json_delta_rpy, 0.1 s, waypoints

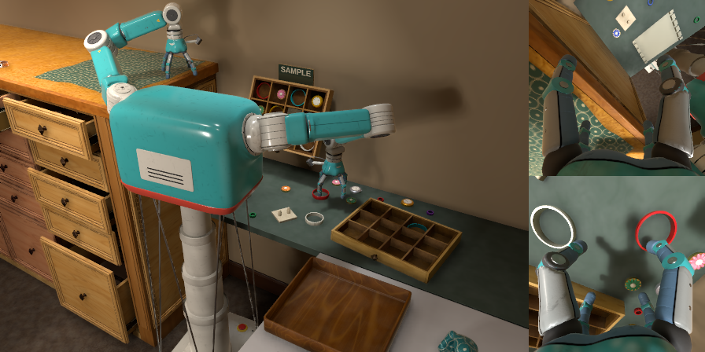R 399 -346 76, -1 0 -100, 86 -50 -1, 104, tips 0 -58 123, 58 0 124, 0 59 123, -59 0 123. L 386 289 462, 0 0 -100, 0 -100 0, 126, tips 0 73 123, 73 0 123, 0 -73 123, -73 0 123. Base. Camera -1083 -797 1021, 78 38 -50, 43 -90 -2

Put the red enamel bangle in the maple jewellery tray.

{"right": {"position": {"x": 9.8, "y": 41.9, "z": -23.1}, "rotation": {"roll": 0.2, "pitch": -0.1, "yaw": 10.5}, "thumb": {"thumb_x": 0.0, "thumb_y": -0.7, "thumb_z": -0.1}, "index": {"index_x": 0.4, "index_y": 0.0, "index_z": -0.1}, "middle": {"middle_x": 0.0, "middle_y": -0.9, "middle_z": 0.4}, "ring": {"ring_x": -0.4, "ring_y": 0.0, "ring_z": -0.1}}, "left": {"position": {"x": -0.4, "y": -0.8, "z": -0.4}}, "base": {"forward": -0.1, "left": 0.0, "turn_left": 0.0}}
